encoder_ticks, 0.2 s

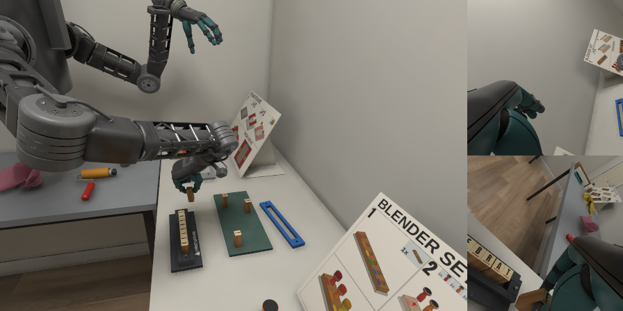R joints 60 52 -81 87 110 -90 -150, 436 -243 114, 8 37 -93, -99 14 -3, 6, tips 16 30 124, 16 58 126, 7 45 62, -10 43 56. L joints 54 14 -22 117 45 -98 -1, 529 55 498, 33 -10 -94, -60 74 -29, 96, tips 15 12 123, 21 -106 124, 4 -106 125, -13 -107 122. Torso joints 443. Base. Camera 426 -929 562, 19 88 -44, 98 -21 1
2726,2644,1132,3034,3305,1024,344,6,16,30,124,16,58,126,7,45,62,-10,43,56,2657,2205,1796,3379,2558,928,2034,96,15,12,123,21,-106,124,4,-106,125,-13,-107,122,443,0,0,2048

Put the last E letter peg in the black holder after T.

2711,2622,1112,3005,3295,958,271,0,17,43,121,18,45,121,7,45,62,-10,43,56,2657,2205,1796,3379,2559,928,2034,96,15,12,123,21,-106,124,4,-106,125,-13,-107,122,443,0,0,2048
